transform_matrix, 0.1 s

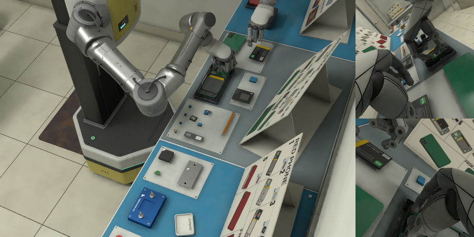R 575 -40 26, 2 6 -100, 100 -3 2, 1, tips 17 38 123, 19 62 123, 7 47 80, -11 44 71. L 642 97 62, 0 -21 -98, 0 98 -21, 28, tips 15 -20 122, 17 -82 124, 7 -47 81, -11 -43 72. Camera 1024 -1226 1292, -31 55 -78, 91 42 -7
right matrix: 0.031 0.999 0.023 0.575 0.998 -0.033 0.056 -0.040 0.056 0.021 -0.998 0.026; gripper: 0.001; thumb: 0.017 0.038 0.123; index: 0.019 0.062 0.123; middle: 0.007 0.047 0.080; ring: -0.011 0.044 0.071
left matrix: -1.000 -0.003 0.004 0.642 -0.003 0.978 -0.210 0.097 -0.003 -0.210 -0.978 0.062; gripper: 0.028; thumb: 0.015 -0.020 0.122; index: 0.017 -0.082 0.124; middle: 0.007 -0.047 0.081; ring: -0.011 -0.043 0.072

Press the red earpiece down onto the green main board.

right matrix: 0.033 0.999 0.017 0.574 0.998 -0.034 0.051 -0.044 0.052 0.016 -0.999 0.022; gripper: 0.004; thumb: 0.017 0.037 0.123; index: 0.017 0.068 0.127
left matrix: -1.000 -0.002 0.003 0.642 -0.003 0.978 -0.209 0.097 -0.003 -0.209 -0.978 0.062; ring: -0.011 -0.043 0.071
